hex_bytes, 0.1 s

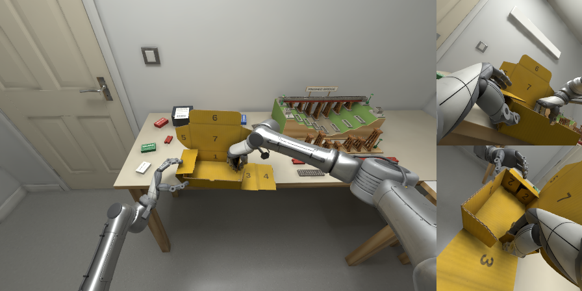R 85 612 548, 7 100 4, -98 6 16, 0, tips 17 41 134, 24 56 134, 6 55 133, -12 53 131. L -141 558 474, 89 7 44, 33 57 -75, 70, tips 11 -7 134, 25 -93 135, 6 -94 135, -11 -101 131. Base. Camera 1480, 0 66 75, 100 0 0

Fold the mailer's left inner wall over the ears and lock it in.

800800800800800800FFF8008007F380080080080080080080080080081080B8077C68018317F8800800800800816800800816800800800800800800800
